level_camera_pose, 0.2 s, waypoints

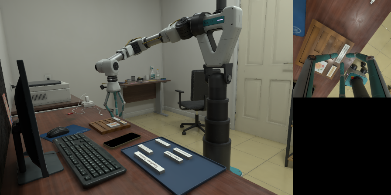R -196 303 1098, 3 100 3, 81 -4 59, 32, tips 0 -24 200, 18 12 199, -19 12 199. Base. Camera 355, -1 18 98, 100 5 0
R451576524503600503581496559032t500500500i500500500m500500500 B500500500

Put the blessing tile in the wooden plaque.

R457571512502600502581497559034i502500500
